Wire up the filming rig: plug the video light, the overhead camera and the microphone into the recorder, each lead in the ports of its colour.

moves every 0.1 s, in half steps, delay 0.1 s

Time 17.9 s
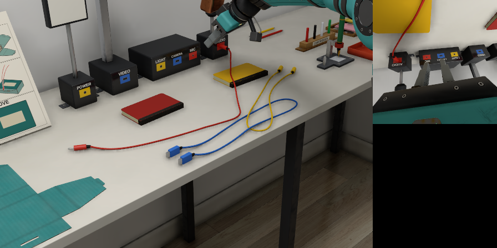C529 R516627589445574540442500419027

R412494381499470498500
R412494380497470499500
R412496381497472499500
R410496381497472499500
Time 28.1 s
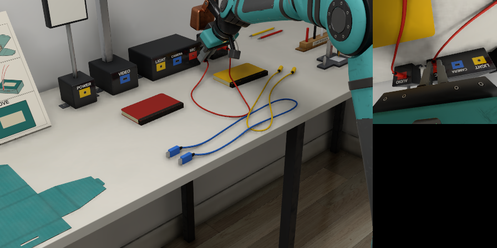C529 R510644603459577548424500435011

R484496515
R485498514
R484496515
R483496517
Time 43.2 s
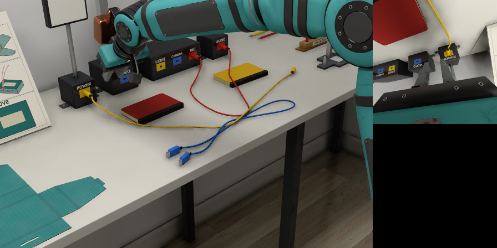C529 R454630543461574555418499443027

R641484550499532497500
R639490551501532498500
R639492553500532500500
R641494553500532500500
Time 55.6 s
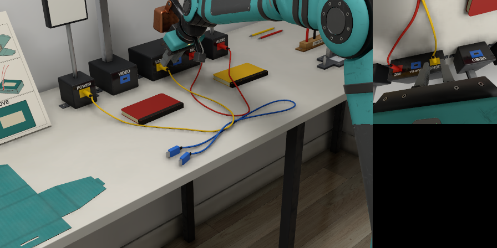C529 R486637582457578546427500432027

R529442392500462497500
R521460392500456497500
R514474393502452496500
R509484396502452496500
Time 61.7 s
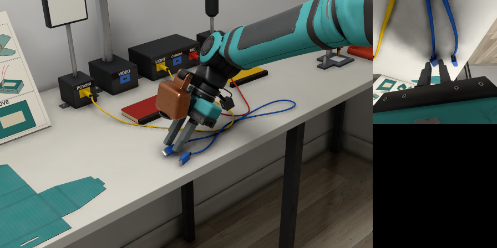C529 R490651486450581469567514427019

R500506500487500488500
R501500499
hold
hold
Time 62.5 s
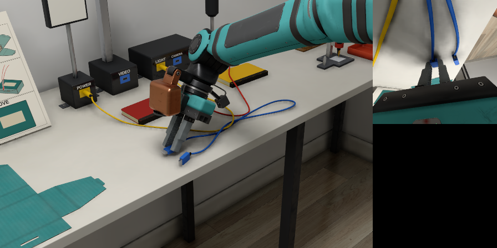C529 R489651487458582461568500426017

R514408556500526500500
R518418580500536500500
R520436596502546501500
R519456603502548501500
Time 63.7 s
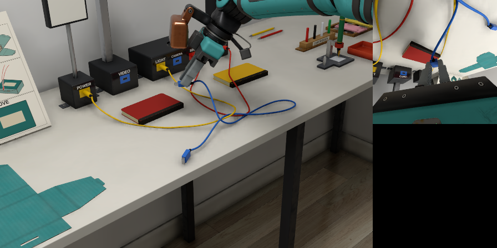C529 R498629529443582496506499400017

R523492602502550500500
R522496601502550500500
R523500600502552500500
R524506597502552500500
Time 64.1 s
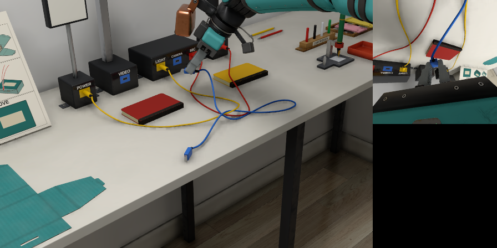C529 R501628546444582512478499402017

R524514595502552499500
R523518592502550499500
R523528591502550499500
R520536589502550499500
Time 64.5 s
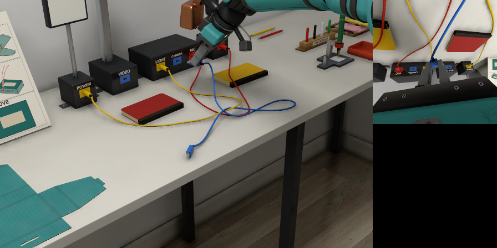C529 R505630562450582528451499413017

R514542587502546499500
R505546582501540502500
R494544569501528502500
R487538555501518501500
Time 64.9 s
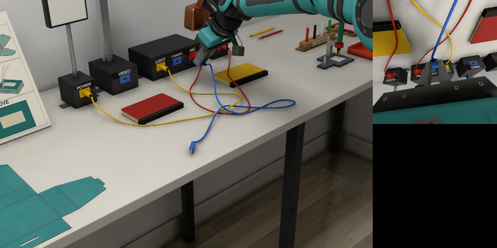C529 R508636576459582540430500429017

R484524537501510499500
R484518526501506499500
R488510516
R491506511
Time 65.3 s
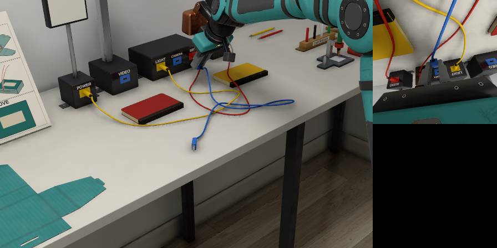C529 R506642584462582543424500435017

R493502505
R496500502
hold
hold
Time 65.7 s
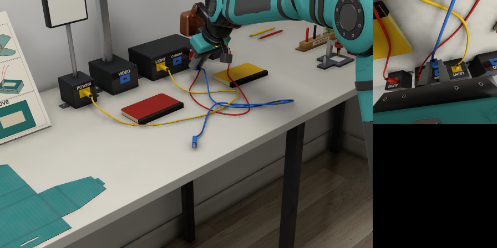C529 R505643586463582544424500435017

hold
hold
hold
hold
R498496496
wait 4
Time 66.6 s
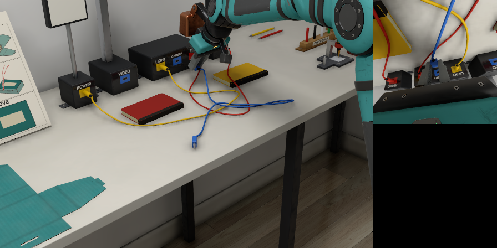C529 R504643586463582544424500435017

R492498506498500499500
R483498517
R469500534495498496500
R460500544494498498500
R458500546494498498500
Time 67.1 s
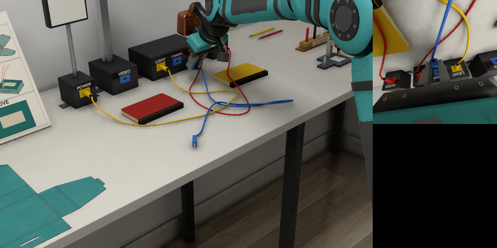C529 R502644588463583543424500435017

R465498538
R475496526
R481494518
R486496517
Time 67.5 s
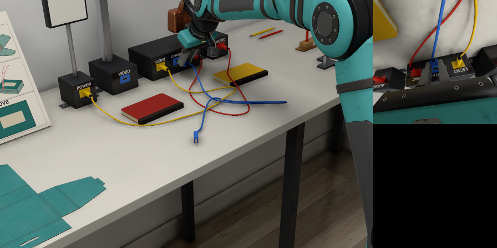C529 R496644595464584540425499434017

R484496518
R483498517
R481498518
R483498517
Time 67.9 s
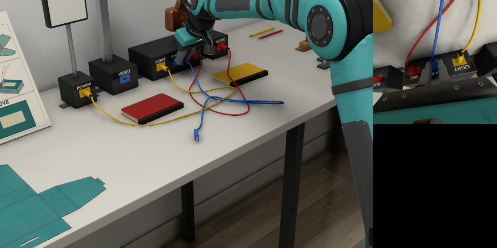C529 R494644598464585539425499434017

hold
R493498505
R498498499
R501498496
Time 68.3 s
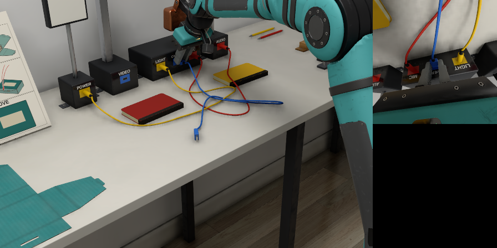C529 R494644599465585538424498435017

R502498494
hold
hold
R500496494500500500500
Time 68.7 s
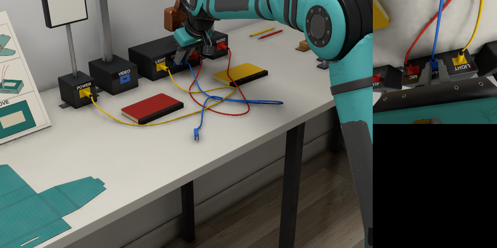C529 R494644599464584540424499434017

hold
hold
R501496496500500500510
hold
R501496496
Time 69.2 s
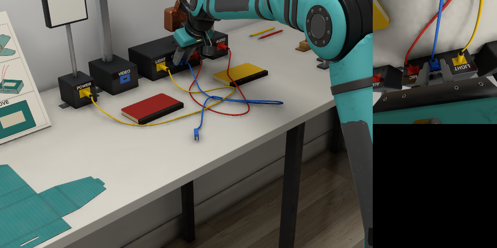C529 R494644598464584541424499435027

hold
R501496496
R505488491
R511476481
R521454463500496500500
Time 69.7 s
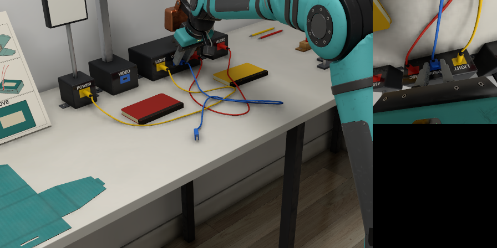C529 R494644598464584541424499435027

R531436442500490500500
R535426417501480498500
R533430398501470499500
R522446386503460497500
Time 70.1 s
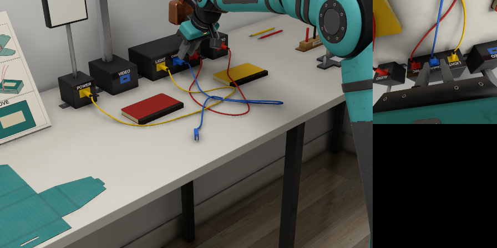C529 R498635590462584539427499431027

R513462387501454499500
R505478393502450499500
R500486397502450499500
R498490398503450501500
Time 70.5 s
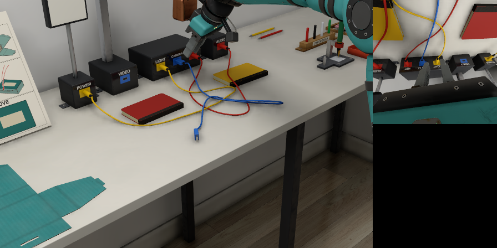C529 R501628572455584530446501416027

R497492399504450500500
R498494400504450500500
R498496400504450499500
R497498401502450499500
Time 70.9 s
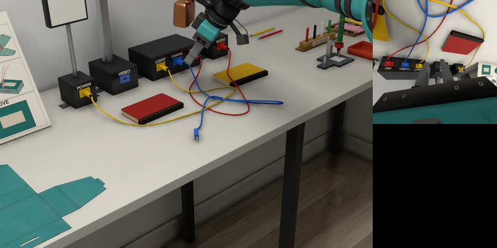C529 R501627556448583519471504404027

R498498402502450500500
R497498401502450502500
R498498402504450502500
R497500402504452502500
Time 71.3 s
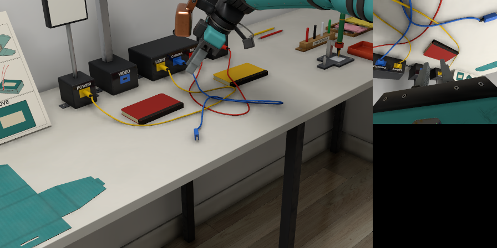C529 R501627541445583505499506400027

R498500404504452502500
R500502405504452502500
R500500404504450503500
R501500405505450503500
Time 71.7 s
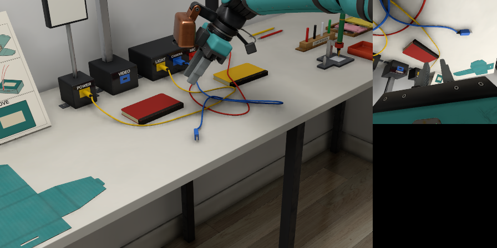C529 R500627525444582492526509404027

R499500404505450504500
R500500404505450504500
R502502404504452505500
R501504405504452505500
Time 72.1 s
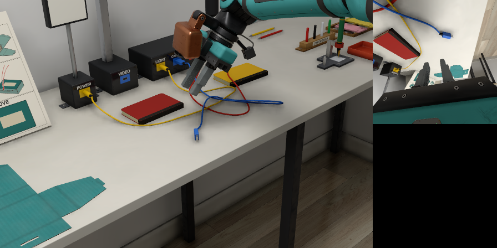C529 R500628510446582480551513415027

R501504408504452505500
R502506414503454505500
R501510422503460506500
R502512435504466504500
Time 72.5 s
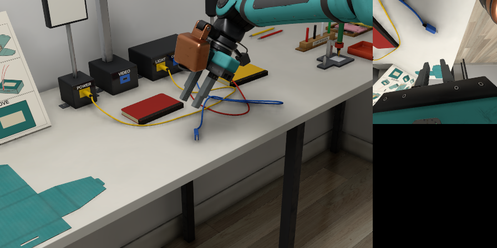C529 R501629495451581468572517432027

R500514448503474503500
R502518463501480502500
R502518474500486503500
R502516484
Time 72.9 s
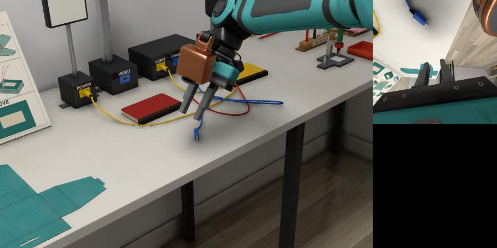C529 R501632485455581461582519446027

R501512490
R500508496500498500500
R501504497
hold
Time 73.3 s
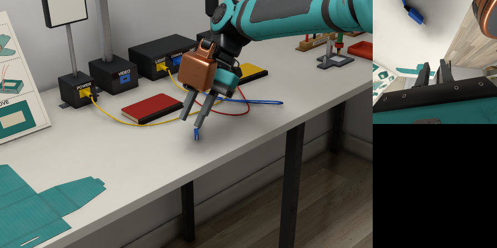C529 R501634483456580460583520448027

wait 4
R500498500
hold
hold
R503494505501496497500
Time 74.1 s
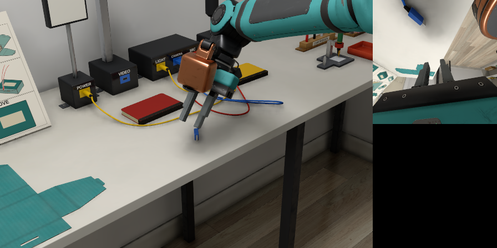C529 R501635484456580459584520449027

R505490511500492493500
R506482522498484485500
R508478533497476479500
R508474544500468475500
